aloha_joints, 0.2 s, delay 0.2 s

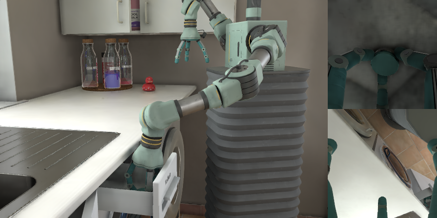R joints 152 25 -125 138 -65 65 153, 280 -116 1224, 0 0 -100, 0 100 0, 142, tips 0 -82 147, 71 41 147, -71 41 147. L joints 58 53 -71 53 -117 74 -166, 562 511 869, 18 -7 -98, -78 -62 -10, 39, tips 0 29 146, 19 -11 146, -26 -15 146. Torso joints 484. Camera 619 1437 1309, -13 -97 -20, -99 14 -1
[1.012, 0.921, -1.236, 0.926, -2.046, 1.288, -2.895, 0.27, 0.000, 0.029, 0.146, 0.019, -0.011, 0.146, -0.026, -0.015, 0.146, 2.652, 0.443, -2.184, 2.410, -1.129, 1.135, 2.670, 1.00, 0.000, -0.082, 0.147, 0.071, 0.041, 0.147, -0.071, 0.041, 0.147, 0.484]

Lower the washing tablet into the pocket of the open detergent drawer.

[1.016, 0.928, -1.237, 0.938, -2.048, 1.294, -2.890, 0.32, 0.000, 0.034, 0.146, 0.023, -0.014, 0.146, -0.030, -0.017, 0.146, 2.652, 0.443, -2.183, 2.410, -1.129, 1.135, 2.670, 1.00, 0.000, -0.082, 0.147, 0.071, 0.041, 0.147, -0.071, 0.041, 0.147, 0.484]
